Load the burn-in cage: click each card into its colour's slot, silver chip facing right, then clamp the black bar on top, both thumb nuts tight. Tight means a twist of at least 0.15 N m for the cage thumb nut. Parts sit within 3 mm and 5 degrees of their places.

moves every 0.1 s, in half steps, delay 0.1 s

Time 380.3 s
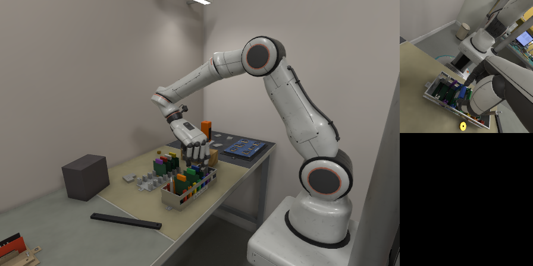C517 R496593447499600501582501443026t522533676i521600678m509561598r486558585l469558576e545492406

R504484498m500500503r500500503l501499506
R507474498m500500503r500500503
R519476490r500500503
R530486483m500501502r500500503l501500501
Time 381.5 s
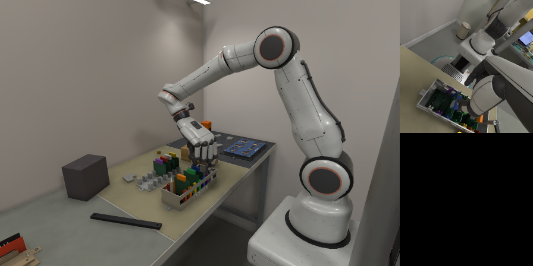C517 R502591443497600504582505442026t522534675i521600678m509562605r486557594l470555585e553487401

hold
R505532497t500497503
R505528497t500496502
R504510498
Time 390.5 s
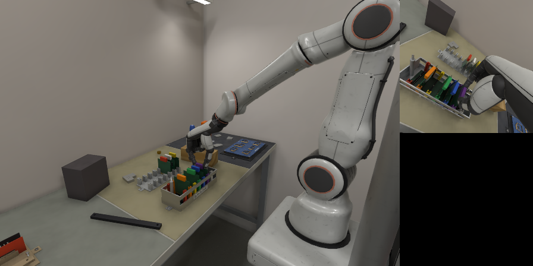C517 R500593453500600501418499557019t521538676i521594678m510564589r485560580l469559572e593478372

Rt500498500i500502500
Rt500498500i500502500
Rt500496500i500505500m500499502r500499502l500499502
Ri500504500m500499508r501496504
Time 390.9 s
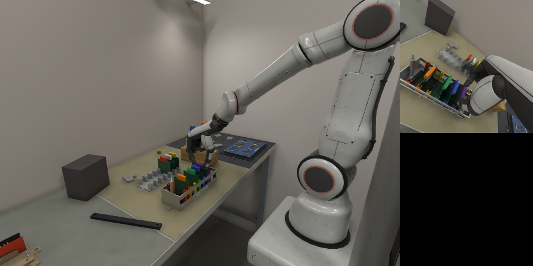C517 R500593453499600501418499557024t521535676i521597678m510564590r485560580l469559573e593478372

Rm499497511r500498508l501497507
Rm499499510r500499506l501499504
R500496500m499500507r500500504l501498507
R499486502m500500503r500500503l501499506
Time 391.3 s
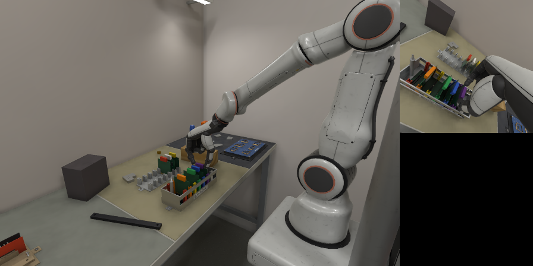C517 R500593453499600501418499557027t521533676i521601678m509561602r486557588l469556579e593478372

R495474503m500500503r500500503l501499505
R484476510r500500503
R475486518r500500503
R472496521r500500503
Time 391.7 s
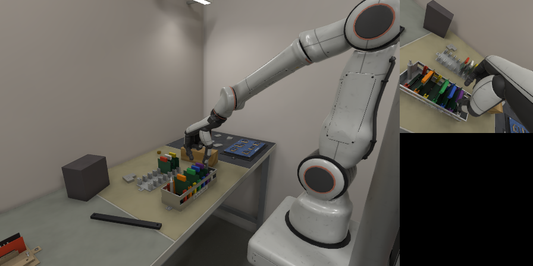C517 R497588455499600501418499557027t521533676i521601678m509561605r486557592l470555584e592478373

R476502517
R487510510
R496516505
R500526500
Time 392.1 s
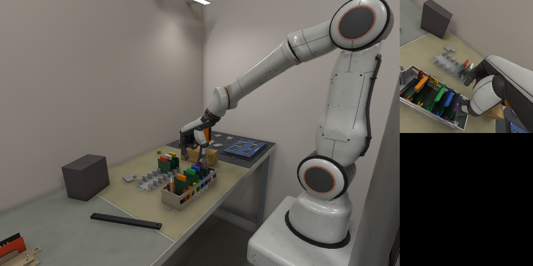C517 R493590458500600501418499557027t521533676i521601678m509561605r486557594l470555584e588478377

R501534498
R504536498
R503536497
Rt499501501
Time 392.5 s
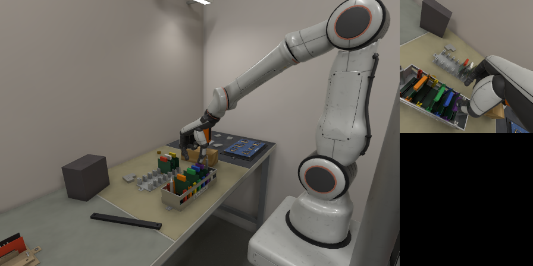C517 R493591458501600500419501558027t523532676i521601678m509561605r486557594l470555584e586477379

hold
R501530493t498501502
R501512493t497501502
R497490495
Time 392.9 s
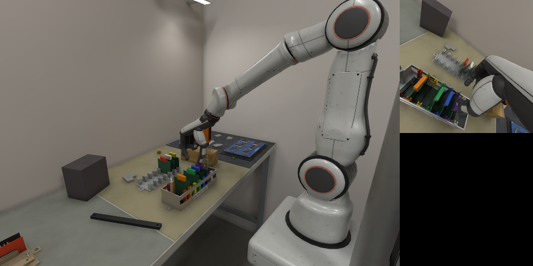C517 R494590458502600499418502558026t523534677i521601678m509561605r486557594l470555584e587478378

R486464501t497499501
R473442511t499499500
R450456523t501500499
R426486533t501500499
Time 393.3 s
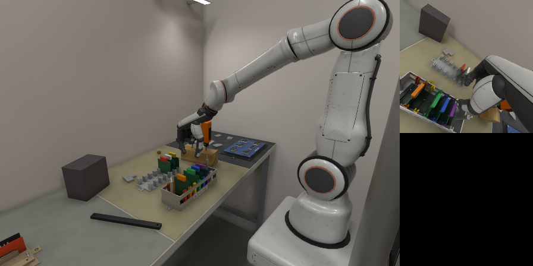C517 R487582460500600501418499557027t520533677i521601678m509561605r486557594l470555584e586478379

R415506537
R415508537
R418510536500502503500
R424512536
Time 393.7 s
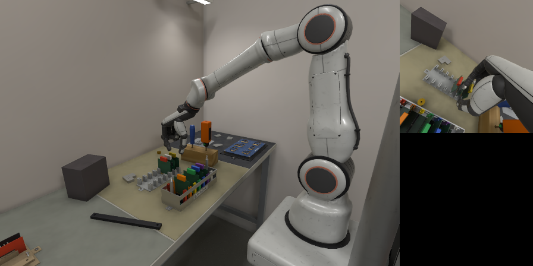C517 R469583468500600500418500558027t521533677i521601678m509561605r486557594l470555584e571480391

R442514527
R460514517
R481508508
hold
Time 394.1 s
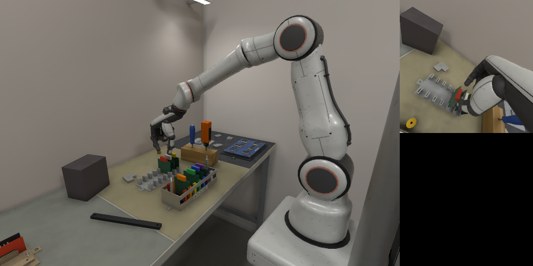C517 R459587473500600500418500558027t521533677i521601678m509561605r486557594l470555584e563483397

hold
hold
R503500500500500500500
hold
R503504500
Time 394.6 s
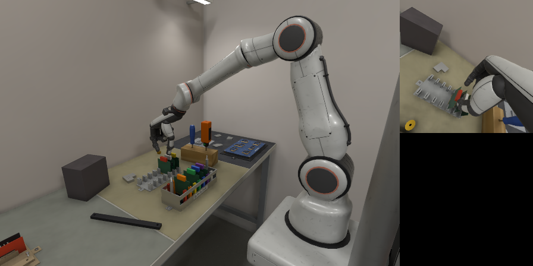C517 R459587473500600501418499558027t521533677i521601678m509561605r486557594l470555584e563482397

R504516498
R504526498
R503526500
R503522500t500505500i500495500
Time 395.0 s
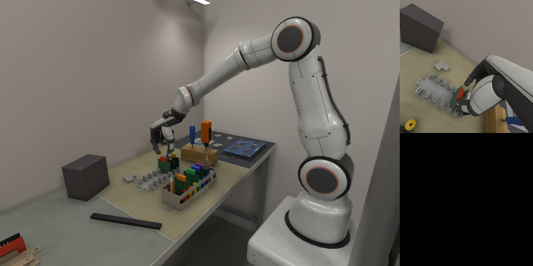C517 R459591473500600500418499558027t521533677i521601678m509561605r486557594l470555584e562483398

R503518500i500489500
R503512500t500505500
Rt500505500i500499500
Rt500503499i500497499
